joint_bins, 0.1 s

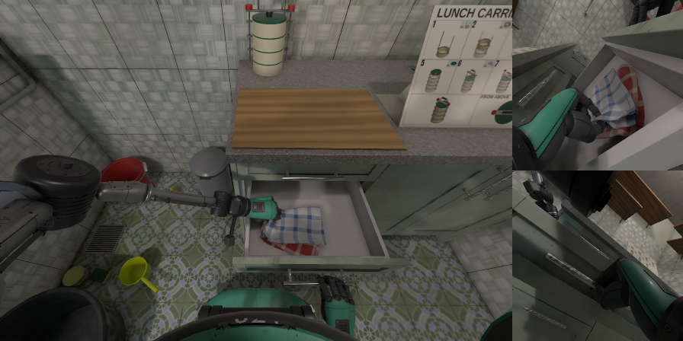R joints -22 37 -55 83 -118 -82 145, 215 -197 644, 84 0 -54, 54 -1 84, 0, tips 15 45 122, 21 51 125, 4 46 123, -13 49 123, -27 59 110. L joints 72 24 -121 81 27 11 22, 408 -59 654, 19 -32 -93, 3 95 -32, 0, tips 16 -38 123, 17 -55 124, 6 -44 72, -10 -40 64, -21 -39 58. Torso joints 244. Base. Head 0 45. Camera 134 1 1289, 61 0 -79, 0 -100 0

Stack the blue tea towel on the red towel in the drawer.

128 128 128 128 128 128 128 0 128 128 128 128 128 128 128 128 128 128 128 128 128 128 128 128 129 128 129 128 128 128 0 127 131 129 128 125 129 128 128 129 128 128 129 128 128 129 128 128 128 128 128 128
